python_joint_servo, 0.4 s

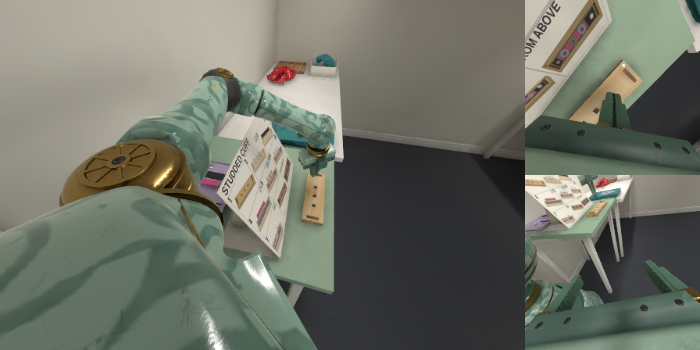R joints -39 40 11 129 -94 54 -94, 276 -215 70, 42 81 -42, 89 -45 3, 110. L joints 99 60 -116 89 99 -69 -51, 529 414 80, 19 7 -98, 95 -24 17, 2. Torso joints 330. Base. Head 60 45. Camera 109 71 569, 35 62 -70, 87 -50 0
right.servo_j([-0.681, 0.705, 0.195, 2.244, -1.643, 0.939, -1.649])
right.gripper.move(0.110)
left.servo_j([1.725, 1.049, -2.018, 1.557, 1.734, -1.196, -0.893])
left.gripper.move(0.002)
torso.move(0.330)
base.move(0.000, 0.000, 0.000)
head.move(1.049, 0.779)

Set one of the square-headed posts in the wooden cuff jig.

right.servo_j([-0.678, 0.704, 0.189, 2.236, -1.643, 0.939, -1.655])
left.servo_j([1.721, 1.052, -2.040, 1.570, 1.721, -1.168, -0.881])
left.gripper.move(0.000)
torso.move(0.332)
